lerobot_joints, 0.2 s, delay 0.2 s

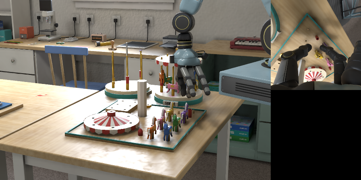R joints 14 23 29 141 -18 24 -123, 421 99 113, -10 4 -99, -90 43 11, 26, tips 0 -26 176, 30 124 157, 0 23 178, -30 125 157. Torso joints 482. Base. Camera -646 1410 575, 70 -67 -26, -70 -72 -1
{"j1.pos": 13.9, "j2.pos": 23.3, "j3.pos": 29.3, "j4.pos": 141.4, "j5.pos": -18.3, "j6.pos": 24.3, "j7.pos": -123.4, "grip.pos": 17, "thumb_x.pos": 0.0, "thumb_y.pos": -26.0, "thumb_z.pos": 175.6, "index_x.pos": 30.3, "index_y.pos": 124.3, "index_z.pos": 157.3, "middle_x.pos": 0.0, "middle_y.pos": 23.3, "middle_z.pos": 177.8, "ring_x.pos": -30.3, "ring_y.pos": 124.5, "ring_z.pos": 156.7, "t1.pos": 481.9, "forward.pos": 0.0, "left.pos": 0.0, "turn_left.pos": 0.0}

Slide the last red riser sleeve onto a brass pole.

{"j1.pos": 10.5, "j2.pos": 25.8, "j3.pos": 25.6, "j4.pos": 144.1, "j5.pos": -22.0, "j6.pos": 18.9, "j7.pos": -120.2, "grip.pos": 17, "thumb_x.pos": 0.0, "thumb_y.pos": -26.2, "thumb_z.pos": 175.6, "index_x.pos": 30.3, "index_y.pos": 123.8, "index_z.pos": 157.9, "middle_x.pos": 0.0, "middle_y.pos": 23.1, "middle_z.pos": 177.7, "ring_x.pos": -30.3, "ring_y.pos": 124.0, "ring_z.pos": 157.3, "t1.pos": 482.0, "forward.pos": -0.2, "left.pos": 0.0, "turn_left.pos": 0.0}
